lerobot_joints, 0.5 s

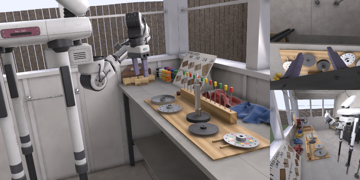R joints -27 114 50 129 49 103 50, 427 -204 1158, 7 1 -100, -26 97 -1, 62. Torso joints 637. Base. Camera 111 -1238 1376, 25 93 -26, 96 -28 -8
{"j1.pos": -26.9, "j2.pos": 114.5, "j3.pos": 50.4, "j4.pos": 128.6, "j5.pos": 49.2, "j6.pos": 103.4, "j7.pos": 50.4, "grip.pos": 56, "t1.pos": 636.9, "forward.pos": 0.0, "left.pos": 0.0, "turn_left.pos": 0.0}

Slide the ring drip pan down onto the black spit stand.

{"j1.pos": -51.1, "j2.pos": 110.8, "j3.pos": 45.1, "j4.pos": 134.9, "j5.pos": 57.1, "j6.pos": 106.7, "j7.pos": 35.5, "grip.pos": 55, "t1.pos": 636.9, "forward.pos": -0.1, "left.pos": -0.2, "turn_left.pos": 0.0}
